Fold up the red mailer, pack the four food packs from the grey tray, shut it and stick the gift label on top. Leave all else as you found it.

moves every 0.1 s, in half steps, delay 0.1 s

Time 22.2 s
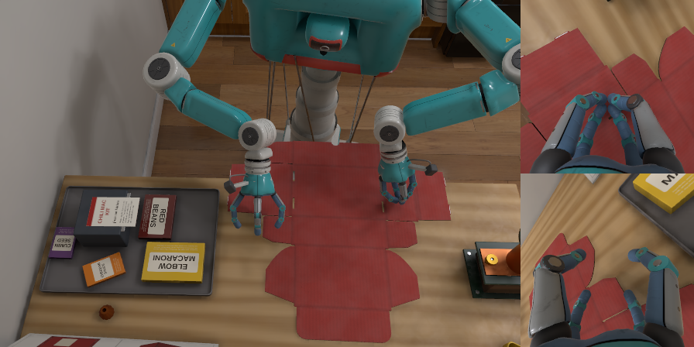C559 R500755367500570428500572570080t500453623i546500623m500546623r454500623e444720451 L591760388528588462512457410007t500510623i510500623m500490623r490500623e640675417

R460496494498508499500e481492505 L508496502 B492492516
R457496494500508500500 L504498500e497494501 B492493516
R459496495500508500500 L504498500e497492501 B491494518
R463496496500508500500 L508496502e503498502 B491495518
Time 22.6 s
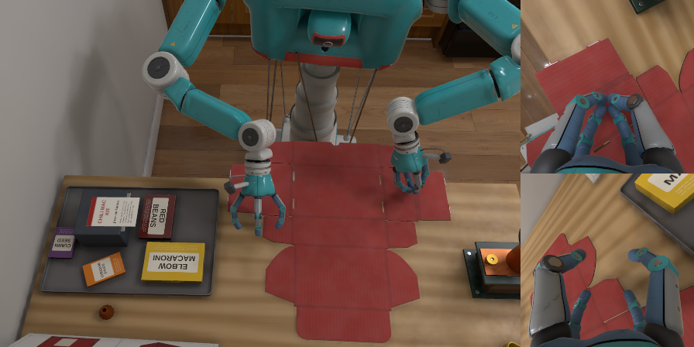C559 R500755366501569428500572569080t500453623i546500623m500546623r454500623e444718450 L600760395530588464518458411007t500510623i510500623m500490623r490500623e646674427

R463498497500508500500 B492496516
R463498497500508500500 B493497517
R467498498500508500500 L503498499 B493497517
R473496499500506500500 B494498515
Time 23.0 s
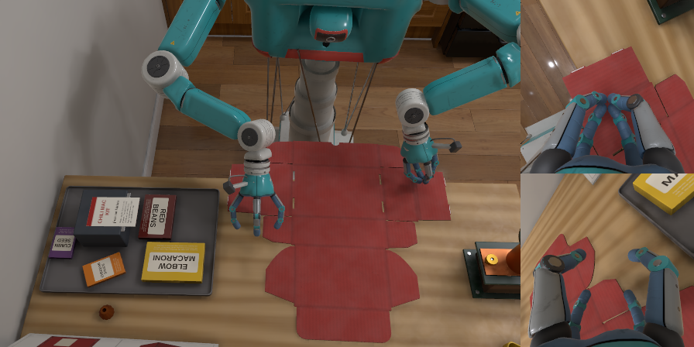C559 R499755366500569428501572569080t500453623i546500623m500546623r454500623e444718451 L607760403532588466523458413007t500510623i510500623m500490623r490500623e651674436

R477496501500504500500 L502496501 B496499512
R478498502500504500500 L497496498498502499500 B497499510
R483498502500504500500 L495498497 B498500508
R488496505 L494498499500502500500
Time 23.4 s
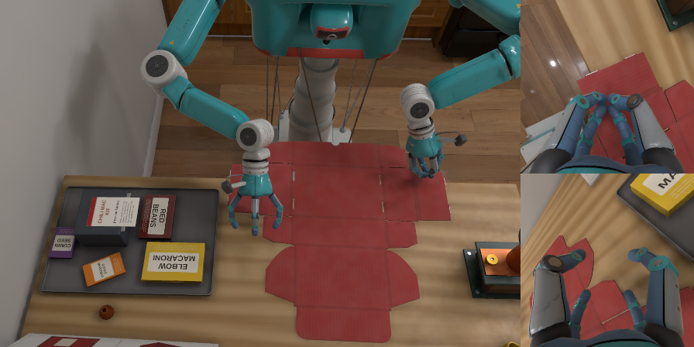C559 R498755367500570428501572570080t500453623i546500623m500546623r454500623e443718451 L610760405533588466524457413007t500510623i510500623m500490623r490500623e652674440

R489498508499502502500 L490498497
R491498504 L493498496500502500500
R494498503500502500500 L497496498
hold
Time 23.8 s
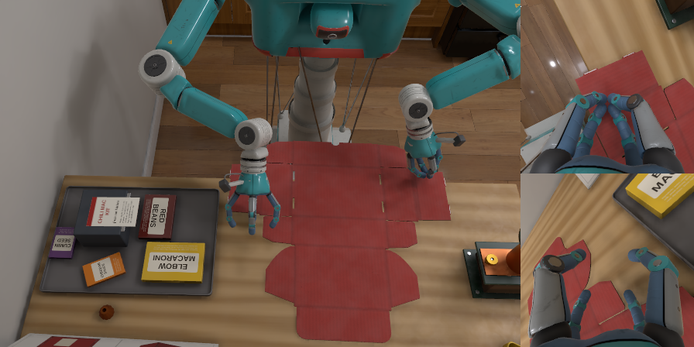C559 R496755367498569428501572569080t500453623i546500623m500546623r454500623e442718452 L608760405533588466524457413007t500510623i510500623m500490623r490500623e651675440

R498496503 L497496501
R497496501 L497498501
hold
hold
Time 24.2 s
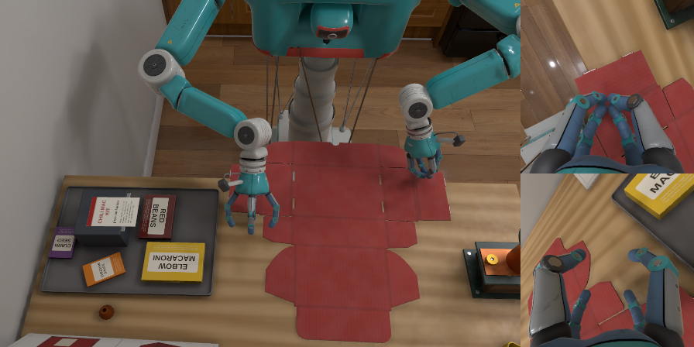C559 R496755367498569428502572569080t500453623i546500623m500546623r454500623e441718452 L608760405533588466524457413007t500510623i510500623m500490623r490500623e651675440

R503496495506494481500 L462484520500498509500 B500500500
R508498486512488463500i501500500m500501500r499500500 L422472537502496517500
R504498484511488456500 L408470545504496518500
R509498484512488454500 L411478544501496519500e458492486
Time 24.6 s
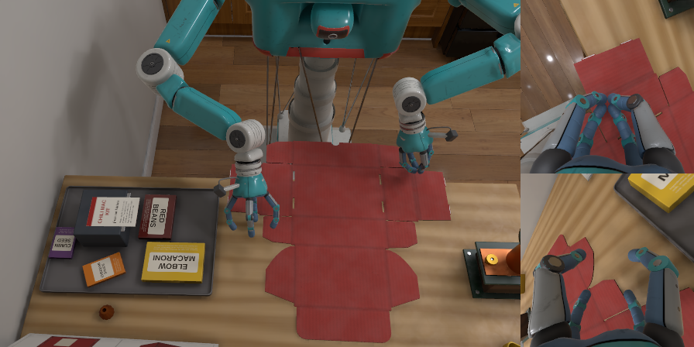C559 R498755365519572433513566574080t500453623i546500623m500547623r454500623e439719454 L594756411525591467530461413007t500510623i510500623m500490623r490500623e646674438

R509496484512486454500 L415486542501496519500
R509496484511486456500 L412492543503496520500
R507498483511486456500 L406502546504496521500
R510498483511486456500 L400510547504494521500
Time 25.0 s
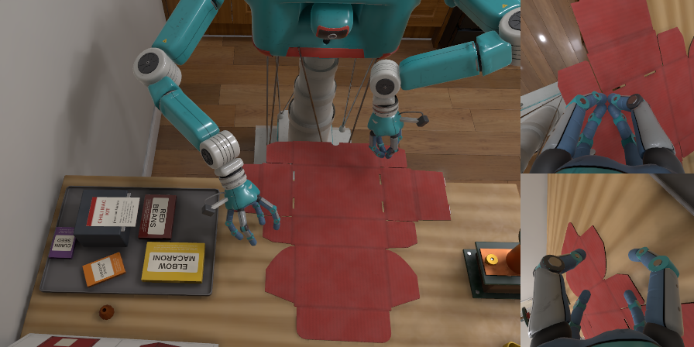C559 R500755361546567442524554581080t500453623i547500623m500547623r453500623e439721455 L577754419514594469537466413007t500510623i510500623m500490623r490500623e635676434

R511496484511486456500 L403516547503494520500
R511498485512486454500t500499500i501500500r499500500 L412522543503496520500e438532488
R511498485512486454500 L440526530503498515500e457526492
R511496485509488459500 L465528517501498510500
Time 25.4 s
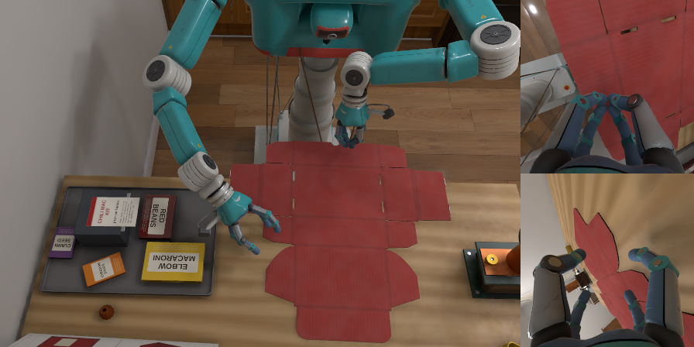C559 R502755357572551453531537588081t500453623i547500623m500547623r453500623e448727452 L557759429501596472545475414007t500510623i510500623m500490623r490500623e622682431

R507496492505492475500 L486536508
R503496499 L496542503
R501496503501500498500 L501536503
R501496503500500500500 L501526503
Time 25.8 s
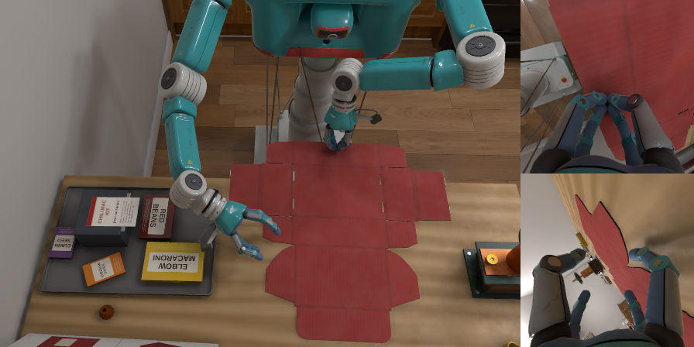C559 R504755356581541458532529590081t500453623i547500623m500547623r453500623e453727450 L553768430498596473546476414007t500510623i510500623m500490623r490500623e620689431

L502520501
R499498502 L502516501
L500508500
Li501500500
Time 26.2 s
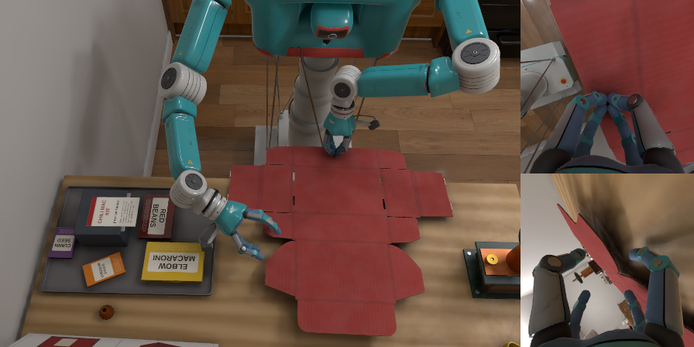C559 R504755356581541458532529590081t500453623i547500623m500547623r453500623e453727450 L554772430498596472546476414006t500510623i509500623m500490623r490500623e620691431

hold
hold
R537496500
R574496498
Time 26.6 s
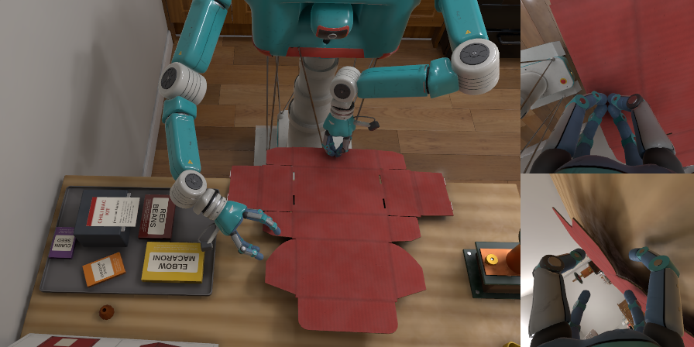C559 R504755356581541458532529590081t500453623i547500623m500547623r453500623e454727450 L554772430498596472546476414006t500510623i510500623m500490623r490500623e620691431

R579494498
R563494498
R538494501
R521494500497498501500 L500496500
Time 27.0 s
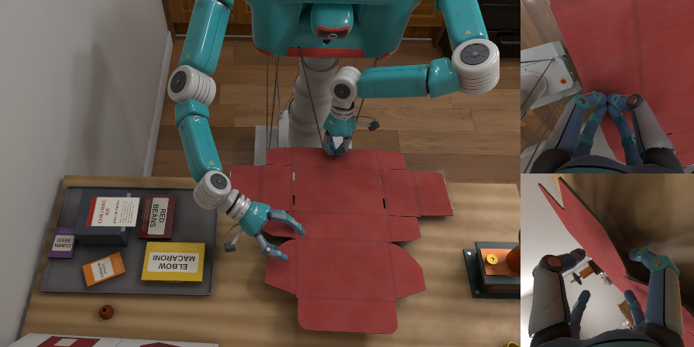C559 R520755355581541458532529590081t500453623i547500623m500547623r453500623e460727448 L554772430498596472546476414006t500510623i510500623m500490623r490500623e620691431

R511494501495496502500 L500478496497498501500m500499500
R506494501494496503500 L501458487493494501500m500499501
R503494504494496503500 L499448477489492503500
R501494503495498502500 L497448464483490506500e503466502
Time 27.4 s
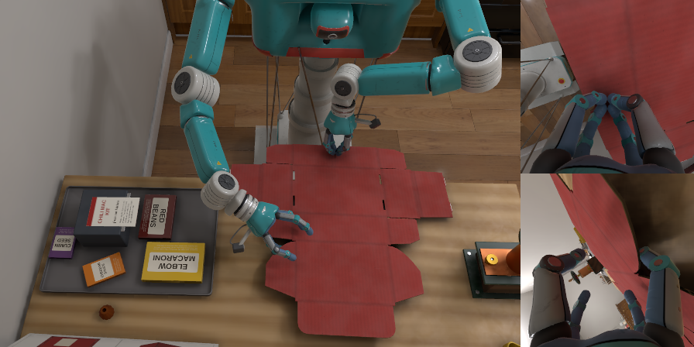C559 R522754355582541459529533590081t500453623i548500623m500547623r453500623e461727447 L554765427498595468549473417007t500510623i510500623m500489624r490500623e621687431

L497460439469486515500m500501499
R501496503498498499500 L498478417454482525500
L500488402446482532500
R501496503 L497492402447486533500
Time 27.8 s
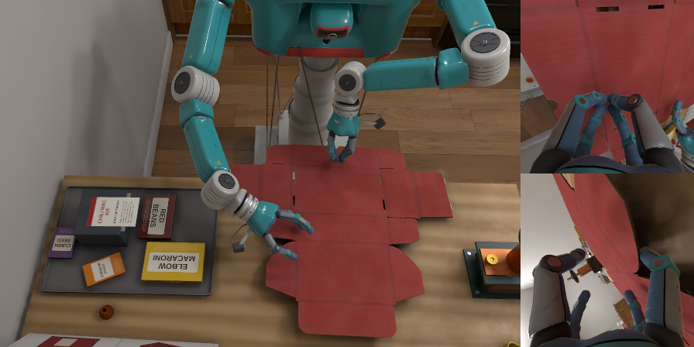C559 R522754355582540459528534590081t500453623i548500623m500547623r453500623e462727447 L553759411491583444562461432006t500510623i510500623m500490623r490500623e624687431

L497504432467492523500e521558503
R498496503499500502500 L499518465485496510500
Ri499500500 L500536484
R499494506495496502500t500501500m500499500r501500500 L499546493
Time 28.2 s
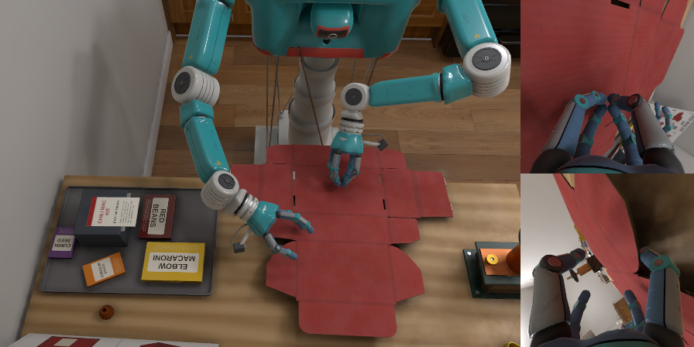C559 R522754355582540459527535590081t500453623i548500623m500547623r453500623e461727447 L552762398484567428572457445006t500510623i510500623m500491623r490500623e627698432

R496486519476484502500t500505500i493500500m500493500r507500500 L500532496
R496476532457470503500t500509499i487500499m500488499r513500499 L500516500
R494474536450466504500t500509499i483500498m500486498r514500498 L500516500i504500502m500499501
R496472537449466506500t500496500i499500500m500505500r495500500 L502518501i505500503m500498502
